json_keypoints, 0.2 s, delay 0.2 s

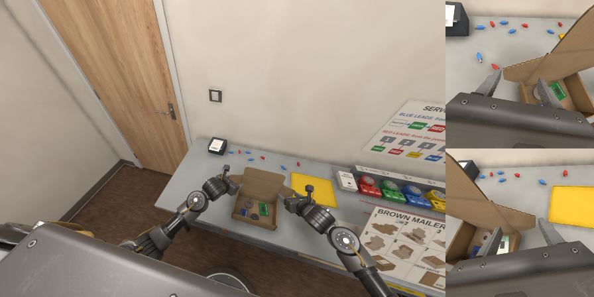R 543 -202 959, 71 27 -65, 35 -94 -1, 75. L 553 70 959, 68 -30 -66, -40 -91 0, 75. Base. Camera 127 20 1641, 68 18 -71, 26 -97 0
{"right": {"points": [458.1, -234.6, 1037.3, 526.3, -157.4, 959.5, 560.0, -246.5, 958.9]}, "left": {"points": [471.0, 106.4, 1038.7, 533.9, 26.6, 959.1, 572.3, 113.6, 959.0]}, "base": [0.0, 0.0, 0.000]}

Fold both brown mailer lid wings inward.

{"right": {"points": [432.7, -214.8, 1032.5, 505.3, -140.9, 955.4, 534.5, -231.5, 954.9]}, "left": {"points": [444.9, 87.3, 1034.8, 511.3, 11.1, 954.5, 545.4, 99.8, 954.8]}, "base": [0.2, 0.0, 0.000]}
